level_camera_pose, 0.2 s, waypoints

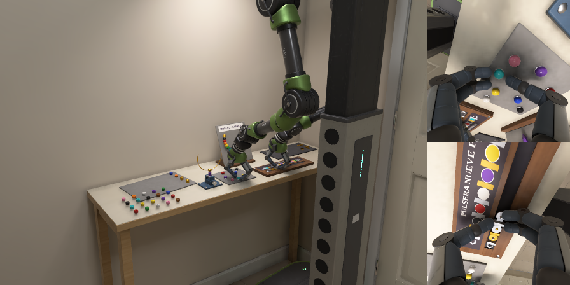R 305 673 1789, 4 100 3, 83 -1 -55, 12, tips 0 -16 129, 12 13 130, -12 14 130. L 110 677 1670, 11 99 9, -87 5 49, 20, tips 0 19 130, 12 -18 130, -12 -18 130. Base. Camera 1487, 0 29 96, 100 1 0
R576668697504600503583499445012t500500500i500500500m500500500 L528669668511599509413505549020t500500500i500500500m500500500 B500500500

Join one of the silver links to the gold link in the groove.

R576668697504600503583499444015t500498500i500502500m500502500 L528669667511599509413505549009t500495500i500505500m500505500
